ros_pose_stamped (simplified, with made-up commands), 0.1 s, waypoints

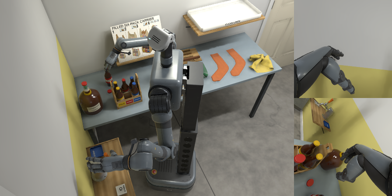R 508 -322 302, 37 2 -93, 35 92 16, 42, tips 16 17 124, 26 76 125, 6 76 124, -13 40 67. L 312 513 554, 70 -46 -55, -69 -64 -34, 96, tips 17 13 122, 29 -106 123, 6 -107 125, -18 -107 121. Base. Camera -22 966 1565, 13 -62 -77, -99 -13 -6
right_pose: {position: {x: 0.5085, y: -0.3224, z: 0.3023}, orientation: {x: 0.191, y: 0.963, z: 0.047, w: 0.184}}
right_gripper: {position: 0.0422}
right_thumb: {thumb_x: 0.0165, thumb_y: 0.0173, thumb_z: 0.1236}
right_index: {index_x: 0.0262, index_y: 0.0760, index_z: 0.1247}
right_middle: {middle_x: 0.0056, middle_y: 0.0759, middle_z: 0.1243}
right_ring: {ring_x: -0.0131, ring_y: 0.0403, ring_z: 0.0666}
left_pose: {position: {x: 0.3122, y: 0.5131, z: 0.5540}, orientation: {x: 0.772, y: -0.424, z: 0.471, w: 0.038}}
left_gripper: {position: 0.0960}
left_thumb: {thumb_x: 0.0168, thumb_y: 0.0126, thumb_z: 0.1220}
left_index: {index_x: 0.0291, index_y: -0.1060, index_z: 0.1235}
left_middle: {middle_x: 0.0056, middle_y: -0.1069, middle_z: 0.1246}
left_ring: {ring_x: -0.0180, ring_y: -0.1070, ring_z: 0.1210}
base: {forward: 0.0000, left: 0.0000, turn_left: 0.000}

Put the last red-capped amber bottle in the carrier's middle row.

right_pose: {position: {x: 0.5397, y: -0.3707, z: 0.2942}, orientation: {x: 0.339, y: 0.921, z: 0.031, w: 0.189}}
right_gripper: {position: 0.0418}
right_thumb: {thumb_x: 0.0164, thumb_y: 0.0176, thumb_z: 0.1236}
right_index: {index_x: 0.0263, index_y: 0.0760, index_z: 0.1247}
right_middle: {middle_x: 0.0056, middle_y: 0.0754, middle_z: 0.1248}
right_ring: {ring_x: -0.0133, ring_y: 0.0402, ring_z: 0.0659}
left_pose: {position: {x: 0.3120, y: 0.5132, z: 0.5536}, orientation: {x: 0.772, y: -0.424, z: 0.471, w: 0.038}}
base: {forward: -0.0001, left: 0.0000, turn_left: 0.001}
